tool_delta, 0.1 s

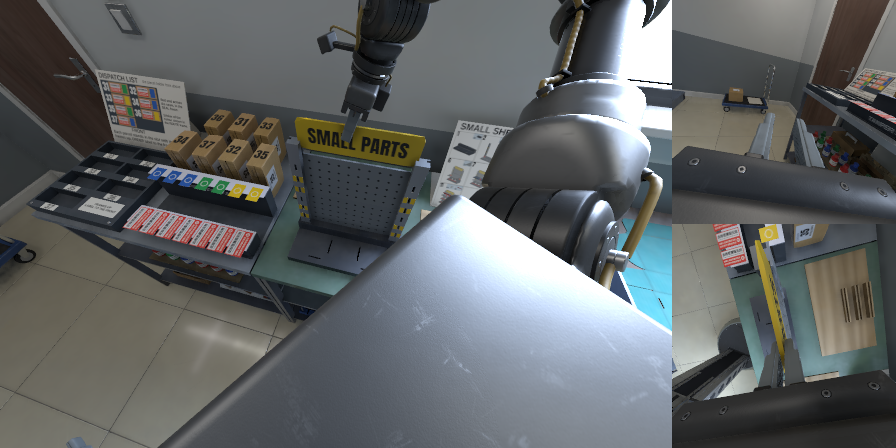R 25 297 432, -25 97 7, 25 0 97, 4. L -502 601 -112, -84 0 54, 54 0 84, 26. Base. Head -41 56. Camera 702, 0 83 56, 100 0 0

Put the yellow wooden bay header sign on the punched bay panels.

R496501514500500500496 L500500500 B500500500
